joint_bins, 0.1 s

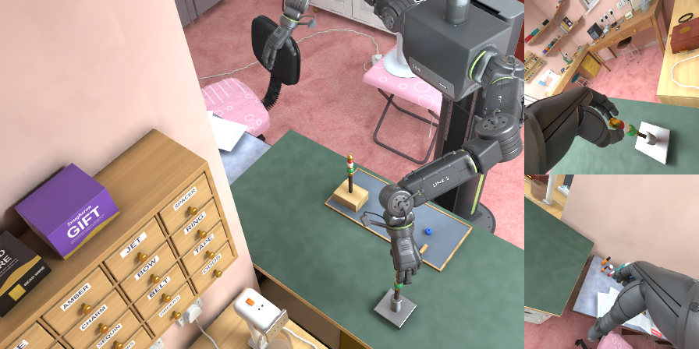R joints 0 108 13 121 89 -61 39, 456 -350 316, 0 0 -100, 100 0 0, 81, tips 13 -10 103, 18 89 104, 3 90 105, -11 90 102, -24 88 86. L joints 108 42 -124 60 75 -74 88, 648 443 214, 0 -1 -100, -40 -92 1, 22, tips 13 -22 104, 20 -57 105, 5 -57 105, -8 -34 56, -18 -33 49. Torso joints 770. Base. Camera 1162 920 1433, -26 -60 -76, -83 53 -14

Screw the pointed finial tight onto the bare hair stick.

129 128 128 128 128 128 128 255 128 128 128 128 128 128 128 128 128 128 128 128 128 128 128 128 128 129 128 127 128 129 41 128 128 128 128 128 128 128 128 128 128 128 128 128 128 128 128 128 128 128
